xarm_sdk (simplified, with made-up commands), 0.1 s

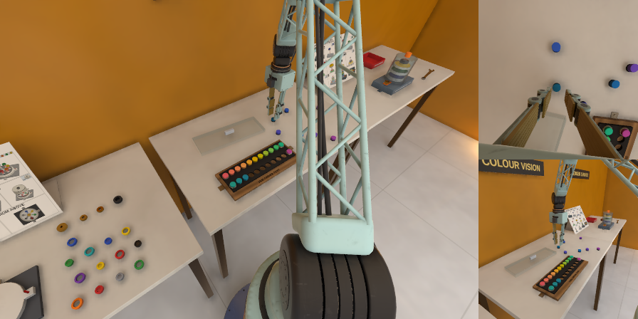R 712 -537 922, -2 2 -100, -100 0 2, 38. Camera 44 165 1645, 53 -38 -76, -58 -81 0
arm.set_servo_cartesian([711.5, -537.0, 922.0, 179.0, 1.2, -89.8])
arm.set_gripper_position(182)

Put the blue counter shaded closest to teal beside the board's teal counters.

arm.set_servo_cartesian([718.0, -545.2, 912.1, 180.0, 0.0, -89.8])
